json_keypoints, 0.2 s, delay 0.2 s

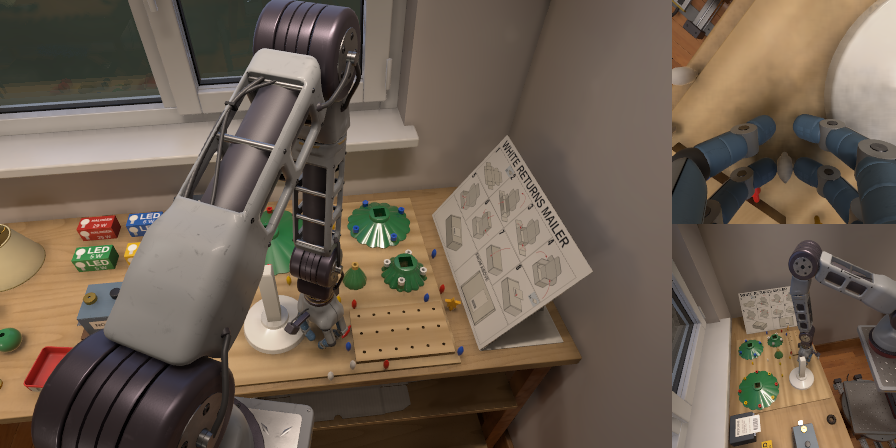R 555 -91 34, -1 0 -100, 55 84 0, 12, tips 18 -13 147, 18 15 146, -18 15 146, -18 -14 147. Base. Camera 68 -199 908, 68 10 -73, 12 -99 -2
{"arm": {"points": [555.5, -90.9, 154.4, 546.1, -104.5, 34.5, 563.6, -77.7, 34.3], "thumb": [18.4, -13.2, 146.6], "index": [18.4, 14.8, 146.3], "middle": [-18.4, 14.8, 146.3], "ring": [-18.4, -13.7, 146.6]}, "base": [0.0, 0.0, 0.000]}

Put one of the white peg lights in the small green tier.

{"arm": {"points": [557.1, -92.2, 165.1, 551.0, -100.7, 45.1, 562.2, -84.2, 45.0], "thumb": [18.4, -4.9, 146.6], "index": [18.4, 8.4, 146.3], "middle": [-18.4, 14.8, 146.6], "ring": [-18.4, -12.1, 146.1]}, "base": [0.0, 0.1, 0.000]}
